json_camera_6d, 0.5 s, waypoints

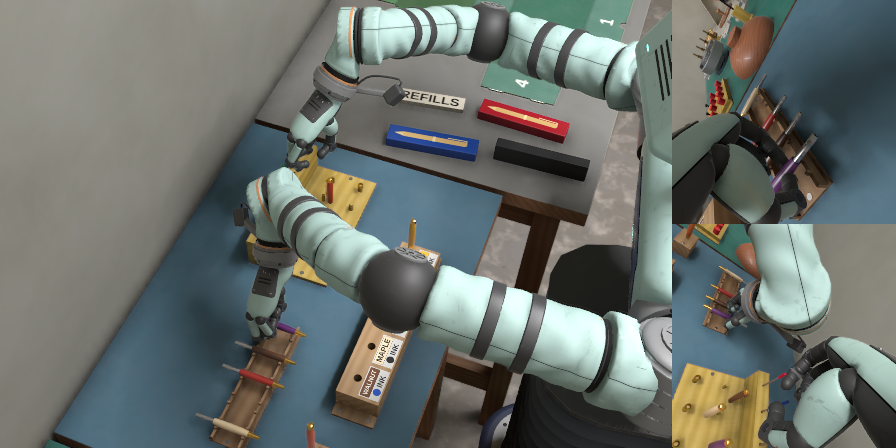R -34 -89 1305, 1 62 79, -78 49 -38, 7, tips 14 25 90, 15 54 92, 6 36 63. L -88 151 1302, 21 63 75, 37 -76 54, 0, tips 15 -29 90, 16 -47 91, 5 -36 56. Base. Camera 1999, 0 -62 -78
{"right": {"position": [-0.034, -0.089, 1.305], "rotation": [0.620, 0.615, -0.488, -0.785, 0.490, -0.379], "gripper": 0.007, "thumb": [0.014, 0.025, 0.090], "index": [0.015, 0.054, 0.092], "middle": [0.006, 0.036, 0.063]}, "left": {"position": [-0.088, 0.151, 1.302], "rotation": [-0.906, -0.160, 0.392, 0.366, -0.759, 0.538], "gripper": 0.000, "thumb": [0.015, -0.029, 0.090], "index": [0.016, -0.047, 0.091], "middle": [0.005, -0.036, 0.056]}, "base": [0.000, 0.000, 0.000]}

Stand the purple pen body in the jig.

{"right": {"position": [-0.062, -0.075, 1.304], "rotation": [0.619, 0.615, -0.488, -0.785, 0.490, -0.379], "gripper": 0.008, "thumb": [0.014, 0.025, 0.090], "index": [0.015, 0.054, 0.091], "middle": [0.006, 0.036, 0.063]}, "left": {"position": [-0.066, 0.111, 1.262], "rotation": [-0.679, -0.531, 0.507, 0.727, -0.584, 0.361], "gripper": 0.000, "thumb": [0.015, -0.032, 0.088], "index": [0.016, -0.045, 0.090], "middle": [0.005, -0.037, 0.054]}, "base": [0.000, 0.000, 0.000]}
